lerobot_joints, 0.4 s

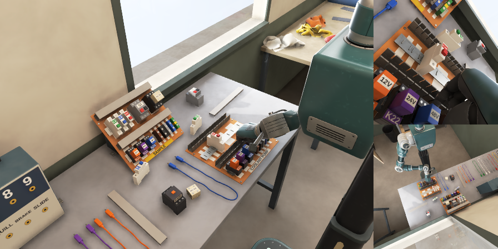R joints 3 36 -62 124 -21 -88 65, 321 -90 62, 1 -20 -98, 100 -4 2, 13, tips 14 26 124, 15 63 125, 7 45 63, -10 43 56, -22 42 50. Torso joints 845. Base. Camera -51 660 883, 51 -56 -65, -75 -66 -3
{"j1.pos": 2.7, "j2.pos": 36.0, "j3.pos": -61.6, "j4.pos": 124.2, "j5.pos": -20.8, "j6.pos": -88.4, "j7.pos": 65.2, "grip.pos": 13, "thumb_x.pos": 14.2, "thumb_y.pos": 26.2, "thumb_z.pos": 124.2, "index_x.pos": 15.2, "index_y.pos": 63.2, "index_z.pos": 124.7, "middle_x.pos": 7.0, "middle_y.pos": 44.7, "middle_z.pos": 62.6, "ring_x.pos": -9.9, "ring_y.pos": 43.1, "ring_z.pos": 55.6, "little_x.pos": -21.9, "little_y.pos": 41.8, "little_z.pos": 50.4, "t1.pos": 845.2, "forward.pos": 0.0, "left.pos": 0.0, "turn_left.pos": 0.0}

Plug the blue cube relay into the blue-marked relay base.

{"j1.pos": 2.0, "j2.pos": 37.5, "j3.pos": -60.5, "j4.pos": 125.2, "j5.pos": -19.9, "j6.pos": -85.3, "j7.pos": 67.0, "grip.pos": 0, "thumb_x.pos": 18.2, "thumb_y.pos": 51.2, "thumb_z.pos": 116.2, "index_x.pos": 18.1, "index_y.pos": 44.4, "index_z.pos": 117.8, "middle_x.pos": 6.9, "middle_y.pos": 44.3, "middle_z.pos": 63.3, "ring_x.pos": -10.0, "ring_y.pos": 42.5, "ring_z.pos": 55.9, "little_x.pos": -21.2, "little_y.pos": 41.0, "little_z.pos": 51.1, "t1.pos": 845.3, "forward.pos": 0.0, "left.pos": -0.1, "turn_left.pos": 0.0}
